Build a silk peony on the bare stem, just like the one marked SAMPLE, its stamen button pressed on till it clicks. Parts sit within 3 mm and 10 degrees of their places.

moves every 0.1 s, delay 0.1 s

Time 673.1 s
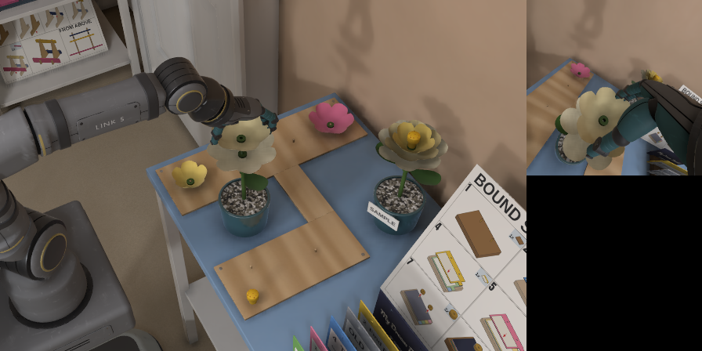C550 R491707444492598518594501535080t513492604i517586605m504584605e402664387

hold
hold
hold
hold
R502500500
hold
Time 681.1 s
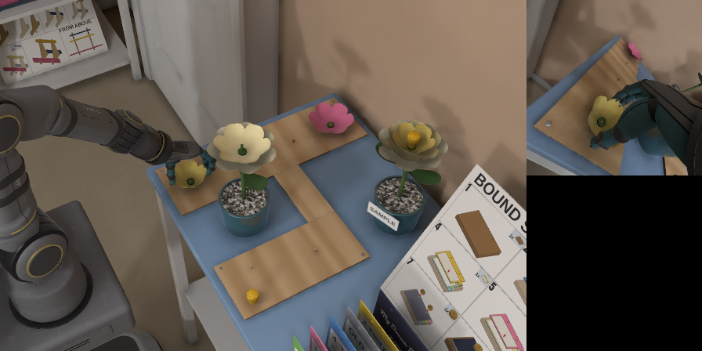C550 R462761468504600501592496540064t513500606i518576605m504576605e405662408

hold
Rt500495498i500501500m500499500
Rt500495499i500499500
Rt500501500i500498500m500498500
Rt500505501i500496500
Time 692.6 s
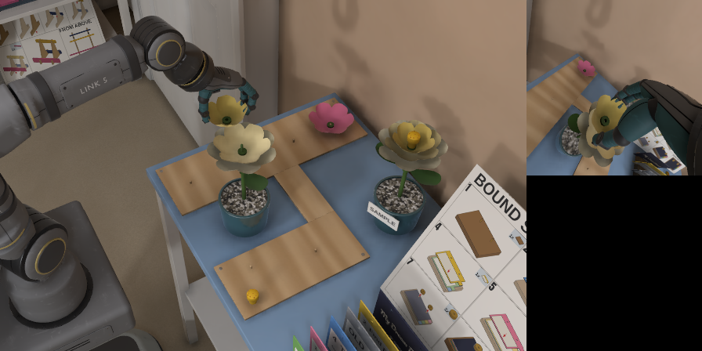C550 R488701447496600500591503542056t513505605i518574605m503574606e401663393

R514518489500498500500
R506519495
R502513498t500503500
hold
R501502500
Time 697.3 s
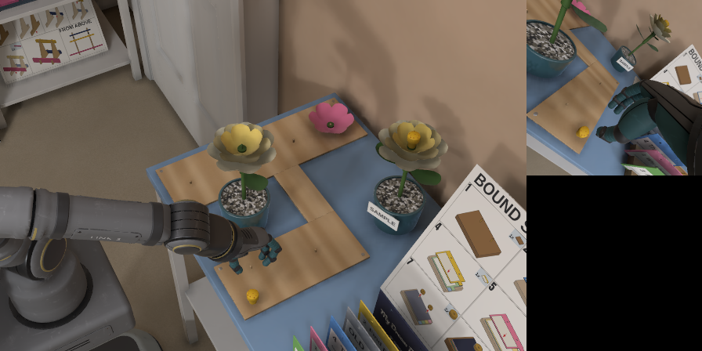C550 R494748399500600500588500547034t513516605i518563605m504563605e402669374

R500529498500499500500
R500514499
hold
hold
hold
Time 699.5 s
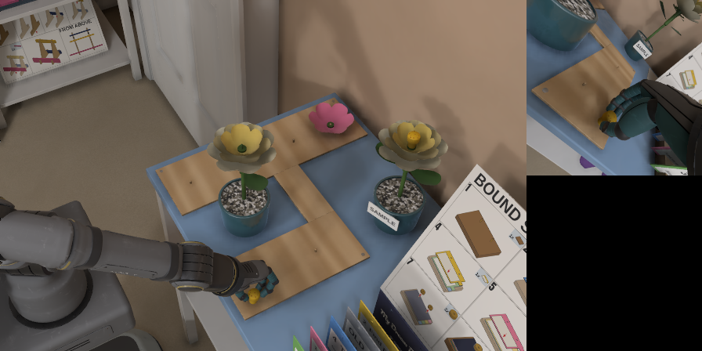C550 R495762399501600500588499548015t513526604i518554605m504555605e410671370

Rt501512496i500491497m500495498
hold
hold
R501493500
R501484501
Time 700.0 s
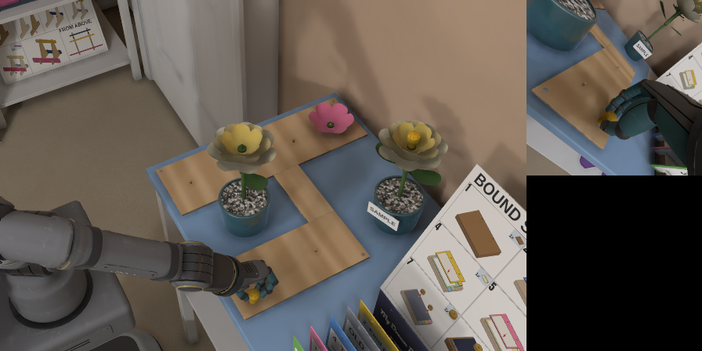C550 R495762399501600500588499548014t513527604i518553605m503554605e410671370

R501469502
R500455505500500499500
R500443509
R499436515500500498500
R498433522
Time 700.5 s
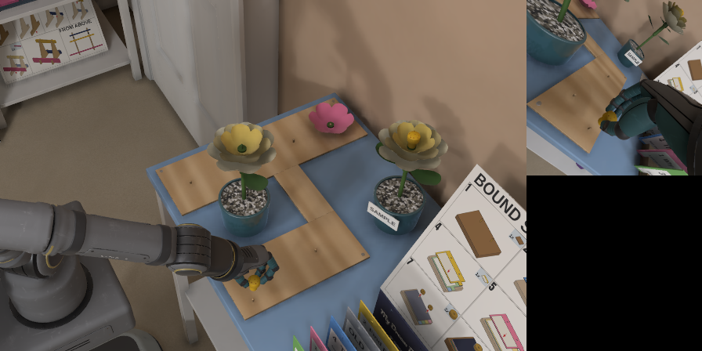C550 R495744401502600500588498548014t513527604i518553605m503554605e401668375

R497432528500500498500
R497434534
R497436539500500498500
R496440544500500498500
R496443548500500498500
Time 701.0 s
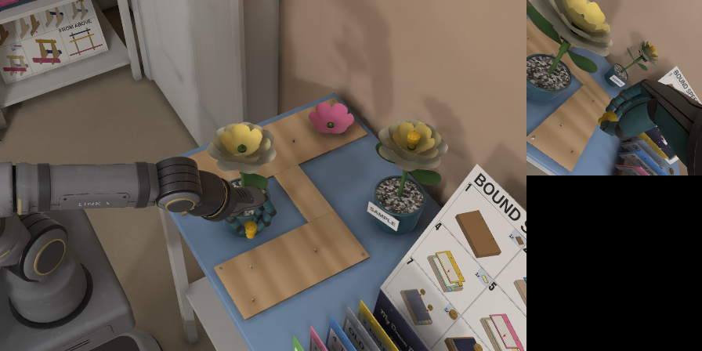C550 R494720413505600499588496548014t513527604i518553605m503554605e394667381

R495448552500500498500
R495453555
R495461557500500498500
R495470556
R496485547501499498500
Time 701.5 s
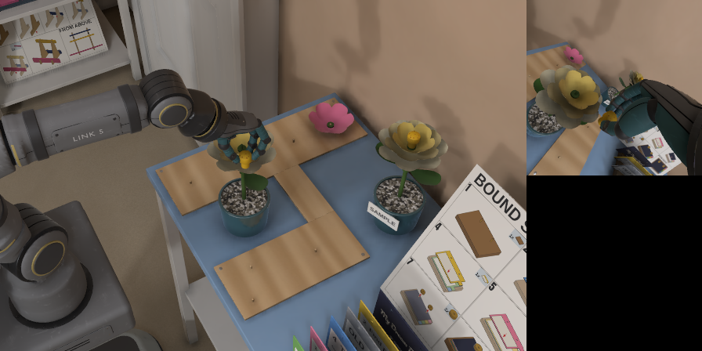C550 R492701434508600499588494548014t513527604i518553605m503554605e396664388

R497499535
R499513520
R500520509
R501517503
hold
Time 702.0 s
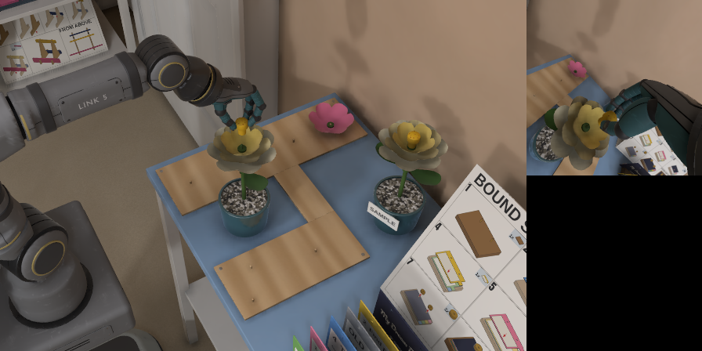C550 R490702445509600499587492548014t513527604i518553605m503554605e398663391

R500504500
hold
hold
hold
R501505500
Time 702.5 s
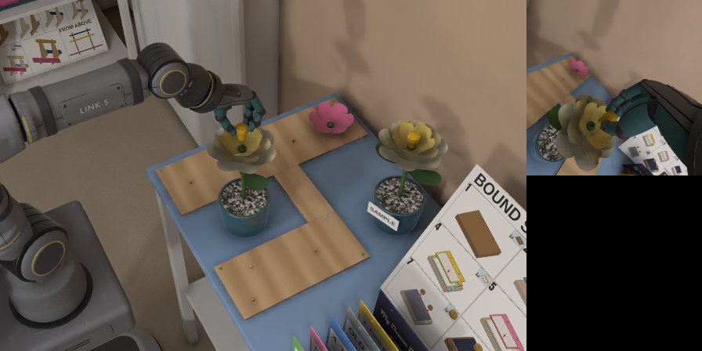C550 R490704445509600500587492548014t513527604i518553605m503554605e397663391

R501511499501500501500
R501514499
R501514499
R501511500
R500510500
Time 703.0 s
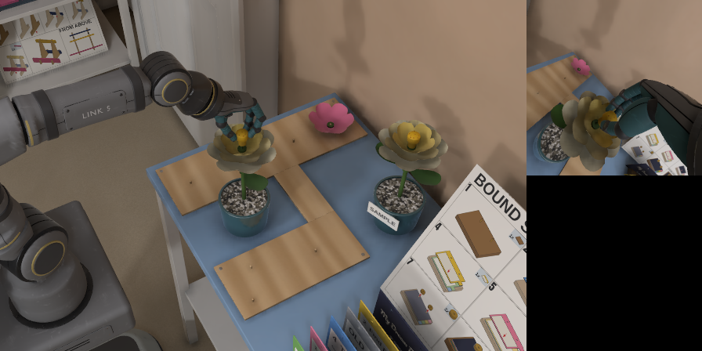C550 R490709445508600501587492548014t513527604i518553605m503554605e397663391

R501508500
R501507500
R501507500
R501507500
R501507500
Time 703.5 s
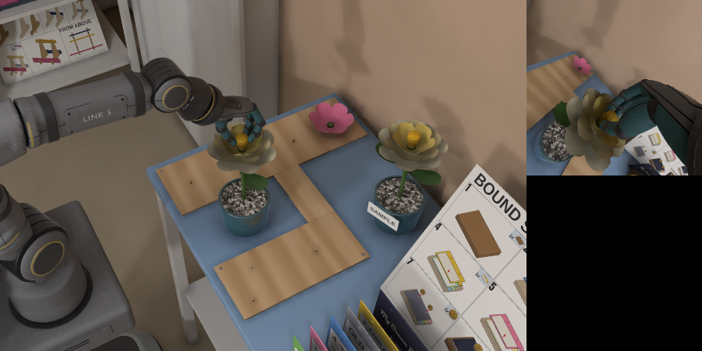C550 R490711445509600501587492548014t513526604i518552605m503554604e397663391

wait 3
R501503500
R502501500
R502499500
R502498500
R501498500
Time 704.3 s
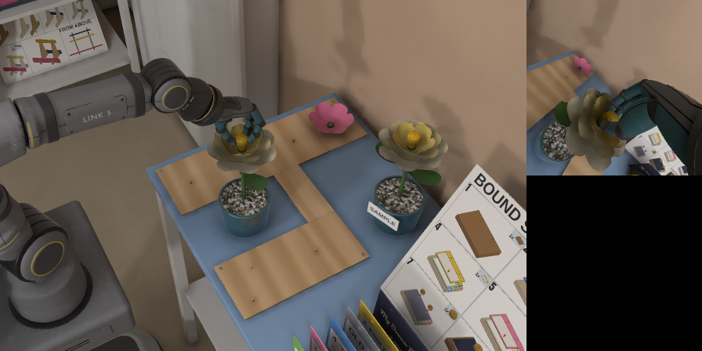C550 R490711445508600501587492548014t513526604i518552605m503554604e397663391

R501498500
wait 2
Rt501507499i499496499m500498500
Rt500500499i500499500m500499500
Rt500499500i500501500m500501500
Rt500499500i500502500m500502500
Rt500499500i500502500m500503500
Rt500498500i500503500m500503500
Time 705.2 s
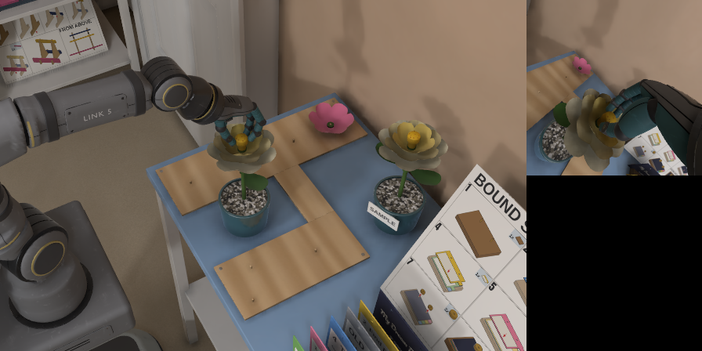C550 R490710445508600501587492548019t513524604i518554605m503556605e397663391

Rt500497500i500503500m500503500
Rt500497500i500503500
Rt500497500i500503500m500502500
hold
Rt500498500
Ri499501500
R501495500
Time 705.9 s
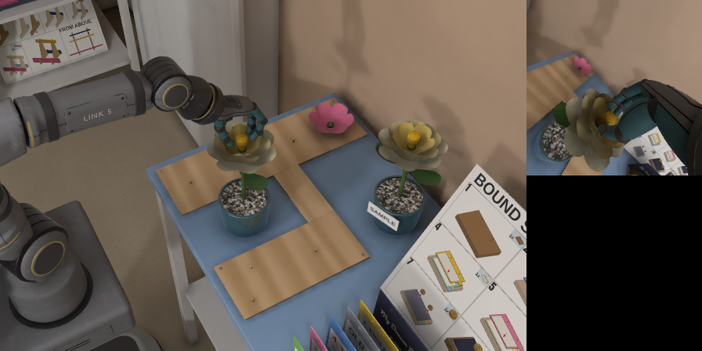C550 R490710445508600501587492548027t512519604i518559605m503559605e397663391

R501485500m500501500e502501496
R500474499
R498465498
R492462495
R484462491
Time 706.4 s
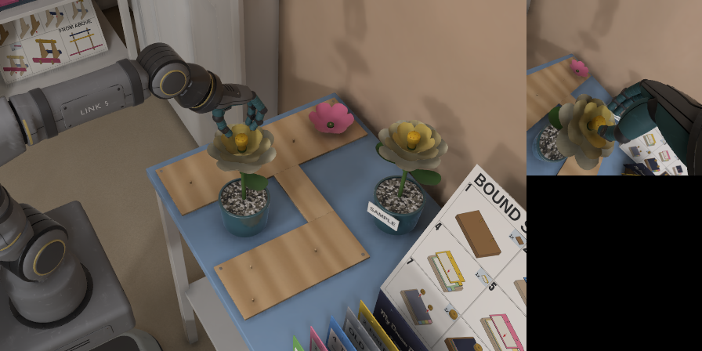C550 R490701445508600501587492548028t512519604i517560605m503560605e397664389

R479467488
R478474487
R483482490
R490490494
hold
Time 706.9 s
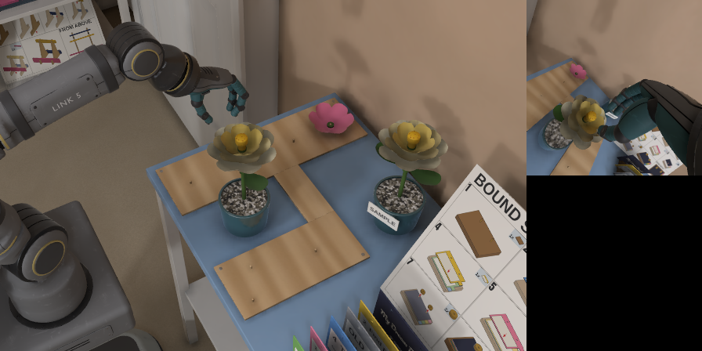C550 R482690441509600501587492548028t512519604i517560605m503560605e393665384

hold
hold
hold
hold
hold
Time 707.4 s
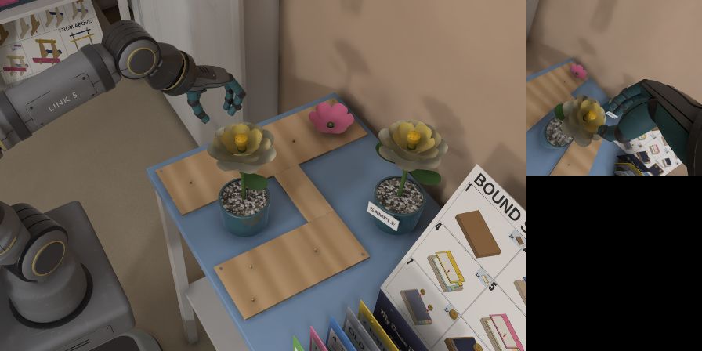C550 R482690440508600501587492548028t512519604i517560605m503560605e393666384

hold
hold
hold
hold
hold
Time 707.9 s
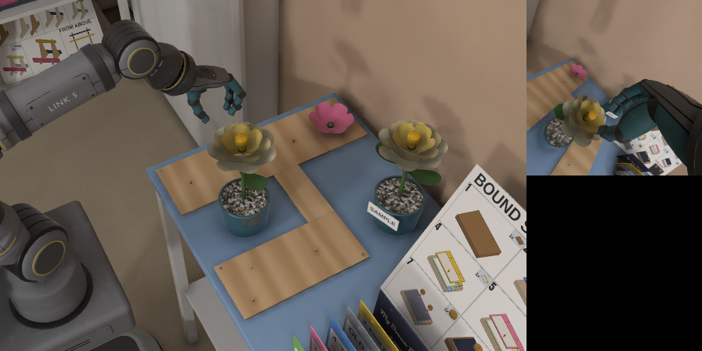C550 R482690440508600501587492548028t512519604i517560605m503560605e393666384

done
